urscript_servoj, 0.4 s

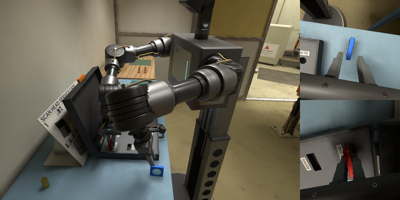R joints 87 -12 -118 76 -63 4 101, 481 49 53, 0 0 -100, 98 -21 0, 11. L joints 93 28 -122 128 -67 3 -11, 309 234 96, -32 10 -94, 30 95 0, 32. Torso joints 849. Base. Camera 458 786 697, -20 -86 -47, -98 21 3
servoj([1.5227, -0.2058, -2.0587, 1.3206, -1.0991, 0.0674, 1.7695]) # right
rq_move(228) # right
servoj([1.6187, 0.4808, -2.1306, 2.2345, -1.1746, 0.0543, -0.1982]) # left
rq_move(181) # left
set_torso([0.849])
set_base([0.000, 0.000, 0.0000])

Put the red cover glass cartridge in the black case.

servoj([1.5062, -0.2116, -2.0682, 1.2951, -1.0910, 0.0655, 1.7534]) # right
rq_move(255) # right
servoj([1.6185, 0.4821, -2.1311, 2.2293, -1.1744, 0.0568, -0.2045]) # left
set_base([0.000, 0.000, 0.0001])
